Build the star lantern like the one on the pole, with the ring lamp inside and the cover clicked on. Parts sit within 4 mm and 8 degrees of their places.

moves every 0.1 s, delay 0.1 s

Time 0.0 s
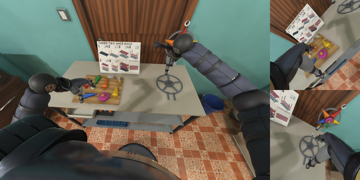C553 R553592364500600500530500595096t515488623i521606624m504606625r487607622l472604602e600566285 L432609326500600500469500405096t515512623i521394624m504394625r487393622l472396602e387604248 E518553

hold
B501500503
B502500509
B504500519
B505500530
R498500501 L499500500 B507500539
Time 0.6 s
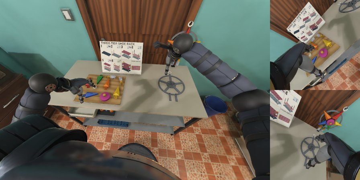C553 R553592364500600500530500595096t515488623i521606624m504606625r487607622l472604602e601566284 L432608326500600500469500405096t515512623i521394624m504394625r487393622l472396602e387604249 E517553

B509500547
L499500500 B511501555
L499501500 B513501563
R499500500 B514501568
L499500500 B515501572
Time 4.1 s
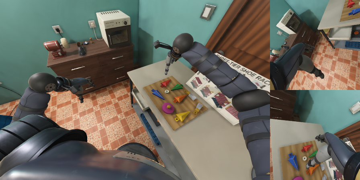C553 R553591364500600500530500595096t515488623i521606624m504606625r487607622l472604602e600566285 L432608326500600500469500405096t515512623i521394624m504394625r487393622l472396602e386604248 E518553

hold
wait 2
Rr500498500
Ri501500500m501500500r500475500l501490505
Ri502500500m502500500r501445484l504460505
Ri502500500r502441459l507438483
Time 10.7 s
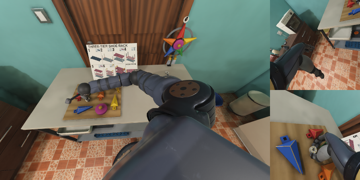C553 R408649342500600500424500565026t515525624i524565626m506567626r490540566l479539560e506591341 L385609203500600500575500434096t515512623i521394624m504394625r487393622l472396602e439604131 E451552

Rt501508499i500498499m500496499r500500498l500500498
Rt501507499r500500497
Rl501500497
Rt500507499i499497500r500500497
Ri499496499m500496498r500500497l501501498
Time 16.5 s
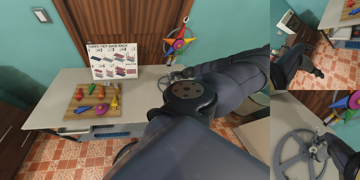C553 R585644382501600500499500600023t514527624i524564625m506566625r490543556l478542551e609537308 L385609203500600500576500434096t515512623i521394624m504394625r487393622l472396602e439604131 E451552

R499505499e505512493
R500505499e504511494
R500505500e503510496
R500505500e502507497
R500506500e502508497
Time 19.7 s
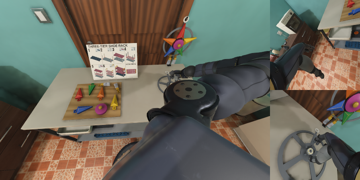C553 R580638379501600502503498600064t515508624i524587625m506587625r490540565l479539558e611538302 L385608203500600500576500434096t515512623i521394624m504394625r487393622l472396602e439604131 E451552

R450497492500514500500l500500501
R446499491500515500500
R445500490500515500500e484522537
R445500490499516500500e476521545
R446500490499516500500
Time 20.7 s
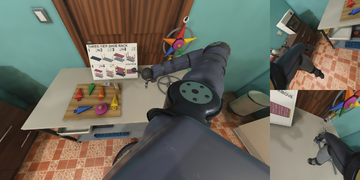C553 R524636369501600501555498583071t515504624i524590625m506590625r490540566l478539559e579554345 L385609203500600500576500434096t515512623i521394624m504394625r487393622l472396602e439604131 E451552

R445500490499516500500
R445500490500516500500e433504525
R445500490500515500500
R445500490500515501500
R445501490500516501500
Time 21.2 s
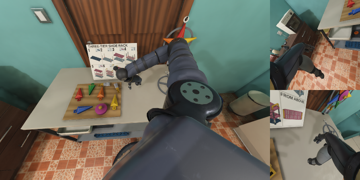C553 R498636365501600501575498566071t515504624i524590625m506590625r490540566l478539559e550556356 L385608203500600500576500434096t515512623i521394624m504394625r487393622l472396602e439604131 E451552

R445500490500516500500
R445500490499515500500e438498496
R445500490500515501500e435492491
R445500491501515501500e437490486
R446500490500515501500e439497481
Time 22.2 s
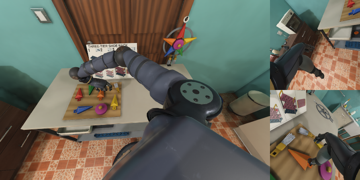C553 R438637354501600500599499512071t515504624i524590625m506590625r490540566l478539559e483563338 L385608203500600500576500434096t515512623i521394624m504394625r487393622l472396602e439604131 E451552

R486512498501504501500
R495508500
R500503501500500500500
hold
hold
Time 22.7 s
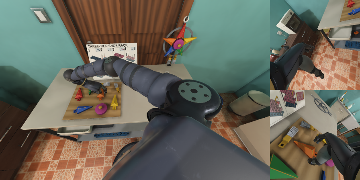C553 R432641353501600500600499507071t515504624i524590625m506590625r490540566l478539559e478566333 L385608203500600500575500434096t515512623i521394624m504394625r487393622l472396602e439604131 E451552

hold
R500508502t500507500i500494500m500495500
R500516503500501501500
R500518502t500506500i500494500m500495500
R500515501t500505500i500495500m500495500
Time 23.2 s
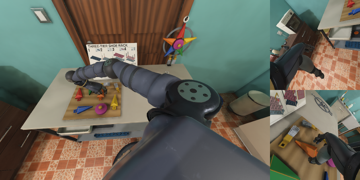C553 R432646354500600500600500506060t515510624i524585625m506585625r490540566l478539559e477568332 L385608203500600500576500434096t515512623i521394624m504394625r487393622l472396602e439604131 E451552

R500511500t500505500i500495500m500495500
R501507500i500495500m500495500
R500503501t500504500i500495500m500495500
Rt500504500i500495500m500495500
Ri500495500m500495500
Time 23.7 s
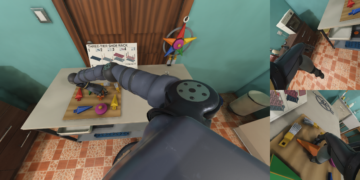C553 R432650354500600500600500506045t515516624i524576625m506577626r490540566l478539559e476571329 L385608203500600500575500434096t515512623i521394624m504394625r487393622l472396602e439604131 E451552

Rt500504500i500495500m500495500
Rt500499500i500495500m500499500
Ri500495500
Ri500495500
Rt500504500i499500500m500497499
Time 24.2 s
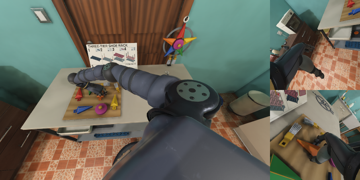C553 R432650354500600500600500506043t515515624i524570626m506576626r490540566l478539559e476571329 L385608203500600500576500434096t515512623i521394624m504394625r487393622l472396602e439604131 E451552

Rt501510499i499499499m500495499r500500498l501500499
Rt501516498i499496499m500493498r500500497l501500497
Rt501514498
Ri500493499m500493498r500500497l501500497
R500498500r500500497l501501497
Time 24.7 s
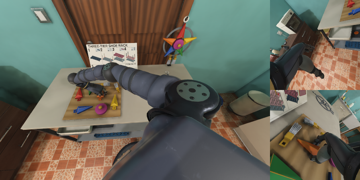C553 R432650354500600500600500506039t515518624i523571625m506575625r490540563l479539557e476571329 L385608203500600500576500434096t515512623i521394624m504394625r487393622l472396602e439604131 E451552

R500490500t500513498
R502480500500499500500r500500497l500500498
R511471503500497500500l500500498
R522469506500495500500r500501497l500500498
R537477509500491500500
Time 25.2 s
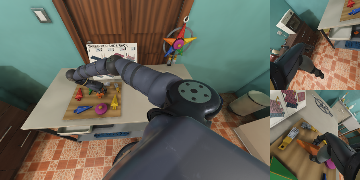C553 R437639355500600501599500510039t515518624i524570625m507574625r490540559l479540553e484563339 L386608203500600500575500434096t515512623i521394624m504394625r487393622l472396602e439604131 E451552

R548489511499488500500
R553496513499487500500t501513498r500501499l500501499
R553499512499487500500
R552500512500486499500
R553500512500486499500r499501499l500501499
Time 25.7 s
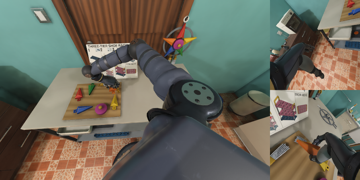C553 R464636362499600500594501533039t515518624i524570625m507574625r490541557l479541551e511555354 L385608203500600500575500434096t515512623i521394624m504394625r487393622l472396602e439604131 E451552

R553500512500487499500
R553500513500487500500
R553500513500487500500
R553500513500487499500
R552500513500486499500e556494494
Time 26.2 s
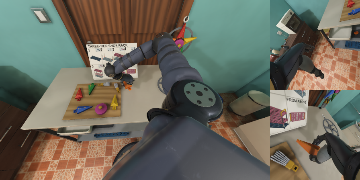C553 R492636369499600500583500555039t515518624i524570625m507574625r490542556l478542551e541551357 L385608203500600500575500434096t515512623i521394624m504394625r487393622l472396602e439604131 E451552

R552500513500486500500
R553500512500487500500e563502484
R553500513500487500500e565506476
R553500513500487499500e564507471
R553500513500487499500
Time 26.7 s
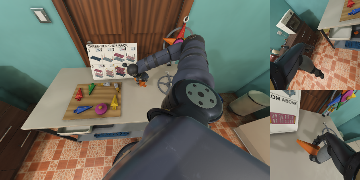C553 R520636376500600499567501575039t515518624i524570625m507574625r490542556l478542551e574552347 L385608203500600500575500434096t515512623i521394624m504394625r487393622l472396602e439604131 E451552

R553500512500487500500
R553499513501486500500
R553500513501486500500
R553500513500487500500t502514498r500501499
R553501513500487500500
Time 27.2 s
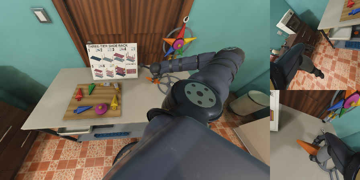C553 R548636382500600499546501589039t515518624i524570625m507574625r490542556l478542551e601554324 L385608203500600500575500434096t515512623i521394624m504394625r487393622l472396602e439604131 E451552

R551504512501487500500
R543511510501489500500
R532518508500492500500
R518521505500495500500
R508518502
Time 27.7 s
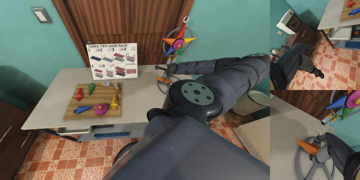C553 R568643387500600500530501595039t516518624i524570625m507574625r490543556l478542550e607551314 L385608203500600500575500434096t515512623i521394624m504394625r487393622l472396602e439604131 E451552

R502510500
R500503500
R499500500
hold
hold
hold
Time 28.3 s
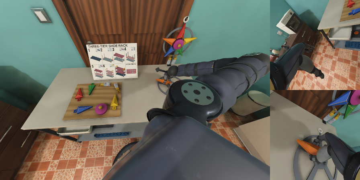C553 R568646387500600500530500595039t516518624i524570625m507574625r490543556l478542550e607552315 L385608203500600500575500434096t515512623i521394624m504394625r487393622l472396602e439604131 E451552

hold
R498501500
R497503499500499500500
R498504499
R499504500
R500505500
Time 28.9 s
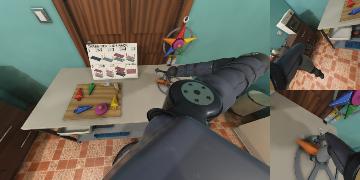C553 R568647387500600500529500596039t516518624i524570625m507574625r490543556l478542550e606552315 L385608203500600500575500434096t515512623i521394624m504394625r487393622l472396602e439604131 E451552

R500505500
R500505500
R500504500
R500504500
R500504500
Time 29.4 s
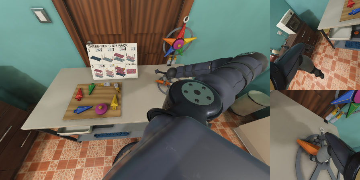C553 R568650387500600500529500596039t516518624i524570625m507574625r490543556l478542550e605552317 L385608203500600500575500434096t515512623i521394624m504394625r487393622l472396602e439604131 E451552

R500503500
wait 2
R500501500t500510498i499495499m499495499
Rt500503500i500498500m500498500
R500501499t500499500i500501500m500501500
Rt500498500i500502500m500502500
Rt500497500i500503500m500503500
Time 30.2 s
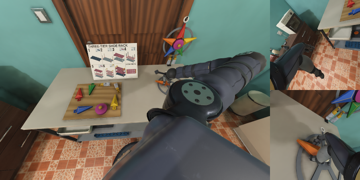C553 R568651387500600500529500596042t516517624i524571626m507576625r490543556l478542550e605552318 L385608203500600500575500434096t515512623i521394624m504394625r487393622l472396602e439604131 E451552

R500501500i500503500m500503500
Rt500499500i500505500m500501500r500499501l500499501
R500498500t500501500r500499502l501497503
R500490500r500500505l500499504e504501493
R499480500r500499504l500499504e508499487
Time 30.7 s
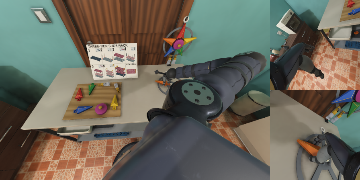C553 R568650387500600500529500596047t516515624i524577626m507578625r490542558l478539553e606553317 L385608203500600500575500434096t515512623i521394624m504394625r487393622l472396602e439604131 E451552

R492471500r500499506l500500506
R483468499500498500500
R466475498500497500500r500499504
R454485497500496500500r500500502
R447494498500496500500r500500502l501500501
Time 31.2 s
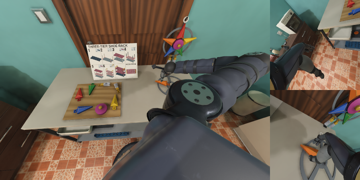C553 R557637387500600500526500596047t516515624i524577626m507578625r490540565l478539559e607551315 L385609203500600500576500434096t515512623i521394624m504394625r487393622l472396602e439604131 E451552

R447499498500496500500r500500501
R446500497500495500500
R447500497500495500500
R447500497500495500500
R447500497499496500500
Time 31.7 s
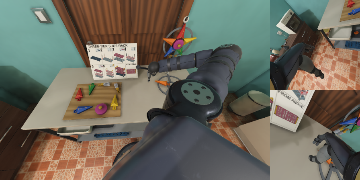C553 R526636385500600500517500599047t516515624i524577626m507578625r490540566l479539560e591553335 L385609203500600500576500434096t515512623i521394624m504394625r487393622l472396602e439604131 E451552

R447500497499496500500
R447499497500495500500
R447499497501495501500e456500527
R447499497500496501500
R447499498500496500500
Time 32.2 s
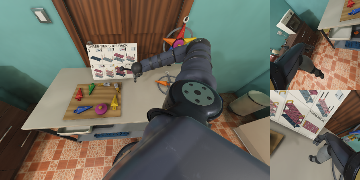C553 R498636384499600500509500600047t516515624i524577626m507578625r490540566l479539560e569553350 L385609203500600500576500434096t515512623i521394624m504394625r487393622l472396602e439604131 E451552

R447500497500495500500
R447500497500495500500
R447500497500496500500
R447500497500496500500
R447499497500495500500e452499505
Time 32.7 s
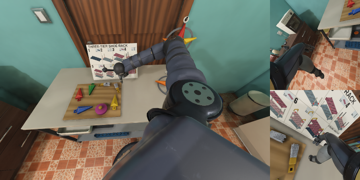C553 R472636382500600500502500600047t516515624i524577626m507578625r490540566l479539560e548554356 L385609203500600500576500434096t515512623i521394624m504394625r487393622l472396602e439604131 E451552

R447499497500495500500 Le499500500
R447499497501496501500
R447500497501496501500
R449501497500496500500
R454503498500496500500
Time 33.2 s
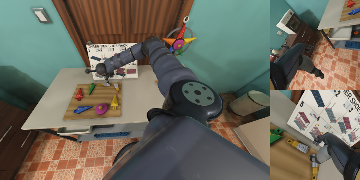C553 R441636381500600500493500600047t516515624i524577626m507578625r490540566l479539560e518555356 L385608203500600500576500434096t515512623i521394624m504394625r487393622l472396602e439604131 E451552

R462507498500496500500
R475510499
R487512499
R495508500
hold
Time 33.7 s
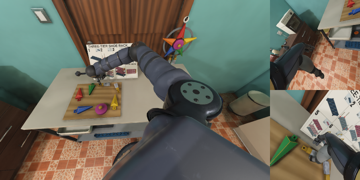C553 R429641380500600500490501599047t516515624i524577626m507578625r490540566l479539560e506559352 L385608203500600500576500434096t515512623i521394624m504394625r487393622l472396602e439604131 E451552

hold
hold
R501509500501499501500t499505500i500494500m500495500
R501517500
R501519500t500505500i500494500m500495500
R500515500t500504500i500494500m500495500
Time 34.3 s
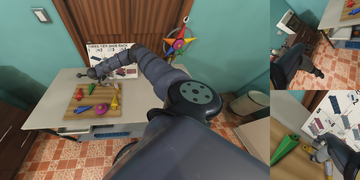C553 R429645380499600500489499599038t515519624i524572626m506574625r490540566l479539560e505562351 L385608203500600500575500434096t515512623i521394624m504394625r487393622l472396602e439604131 E451552

R500511500t500504500i500494500m500495500
R500507500t500504500i500494500m500495500
R500504500t500505500i500494500m500495500
Rt500505500i500494500m500495500
Rt500505500i500494500m500495500
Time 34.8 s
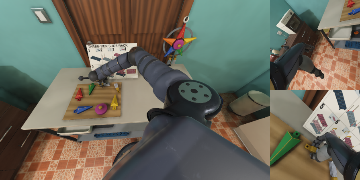C553 R429650380499600500489499599024t515525625i524563626m506566625r490540566l479539560e505564351 L385608203500600500575500434096t515512623i521394624m504394625r487393622l472396602e439604131 E451552

Rt500501500i500499500m500495500
Rm500494500
Rt501507499i499495499m500498499
Rt501513497i499493498m500497498r500500497l500500498
Rt501517495i499492497m499496497
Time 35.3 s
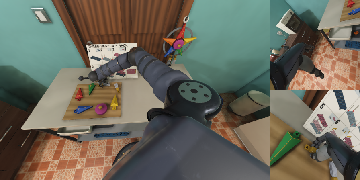C553 R429650380499600501489499599021t515526625i524561626m507562626r490540566l479539560e505564351 L385608203500600500575500434096t515512623i521394624m504394625r487393622l472396602e439604131 E451552

Rr500500497l501500497
Rt502514496i498492497m499494497r500500497l501501497
hold
Rr500500497l500500498
R500498500r500500497l500500498
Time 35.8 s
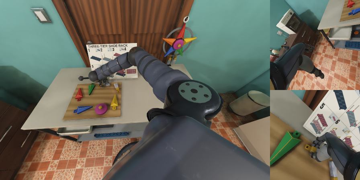C553 R429650380499600501489499599019t515527624i524561626m506562625r490540561l479540555e505564351 L385608203500600500576500434096t515512623i521394624m504394625r487393622l472396602e439604131 E451552

R500489500
R502479499m500495498r500501497l500501498
R511471497500503500500
R523469495500507500500
R538477492499512500500t501514497r499501499l500501498
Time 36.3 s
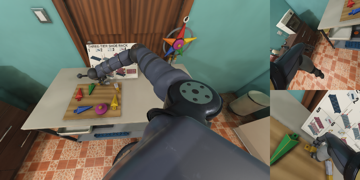C553 R431642380499600501490499600019t515527624i524561626m506562625r490541557l478541553e508560353 L386609203500600500575500434096t515512623i521394624m504394625r487393622l472396602e439604131 E451552

R549489489499516499500
R554497488500517499500
R554500487500517499500r500502499
R554501487499518500500
R555501487499518500500
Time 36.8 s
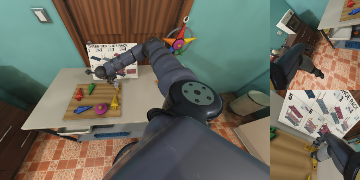C553 R458636373499600501520499598019t514527625i524561626m506562625r490543556l478542551e529555357 L385609203500600500575500434096t515512623i521394624m504394625r487393622l472396602e439604131 E451552

R555501487500518499500
R555501487500517499500
R555501487499517499500
R555501487499518499500
R554500488499518499500
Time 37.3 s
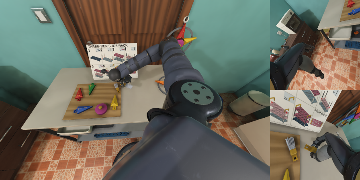C553 R484636367499600501547500588019t514527625i524561626m506562625r490543556l478542551e545556357 L385609203500600500575500434096t515512623i521394624m504394625r487393622l472396602e439604131 E451552

R554500488500517499500
R554501487500517499500
R554501487500518500500
R554500488499518500500
R554500487499517500500
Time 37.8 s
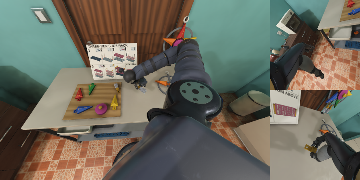C553 R516636360500600501575500566019t514527625i524561626m506562625r490543556l478542551e571555349 L385608203500600500575500434096t515512623i521394624m504394625r487393622l472396602e439604131 E451552

R554500487500517499500
R554499487500517499500
R554499488500517499500
R553500488500517500500e539493464
R553500488499517500500e538494461 Le499502500
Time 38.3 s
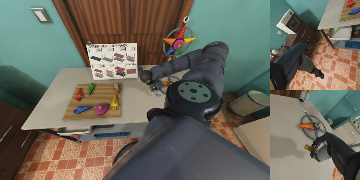C553 R542636354500600500591500542019t514527625i524561626m506562625r490543556l478542551e589552337 L385608203500600500575500434096t515512623i521394624m504394625r487393622l472396602e439604131 E451552

R553500487499517500500e535494459
R554501487500517500500e530493457
R552504488500517499500e526492460
R544511490500514499500e516494472
R534518492500511500500e508496484
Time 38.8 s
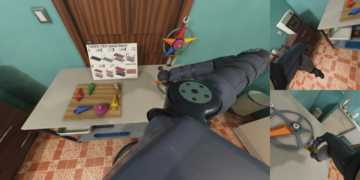C553 R572637346500600500600500509019t514527625i524561626m506562625r490543556l478542551e608548312 L385609203500600500575500434096t515512623i521394624m504394625r487393622l472396602e439604131 E451552

R520520495500506500500e501500497
R508517499
R501510501500501500500
hold
hold
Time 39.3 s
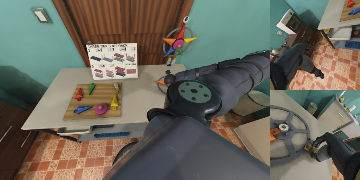C553 R580645344500600500600500501019t514527625i524561626m506562625r490543556l478542551e608548312 L385609203500600500575500434096t515512623i521394624m504394625r487393622l472396602e439604131 E451552

hold
hold
R500500500
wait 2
R500501500500501499500
R500503500501503499500
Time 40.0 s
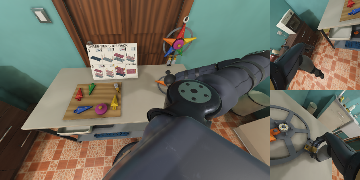C553 R580645345500600500600500501019t514527625i524561626m506562625r490543556l478542551e608548313 L385609203500600500576500434096t515512623i521394624m504394625r487393622l472396602e439604131 E451552

R499505500501505500500
R500505500
R500505500500502500500e496498507
R500506499e494496510
R499506500e495496509
